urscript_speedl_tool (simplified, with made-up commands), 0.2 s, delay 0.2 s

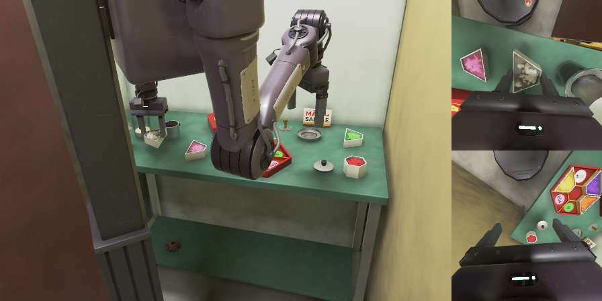R 174 393 847, 0 100 0, -39 0 92, 110. L -270 559 1100, 0 100 0, -98 0 18, 56. Base. Camera 642, -3 50 86, 100 5 0

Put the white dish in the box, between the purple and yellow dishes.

right: speedl(in_tool([-0.002, 0.001, 0.001, 0.00, 0.00, 0.00]), a=5)
right: rq_move(0)
left: speedl(in_tool([-0.004, -0.001, -0.015, 0.00, 0.00, 0.00]), a=5)
left: rq_move(134)
set_base([0.000, 0.000, 0.00])
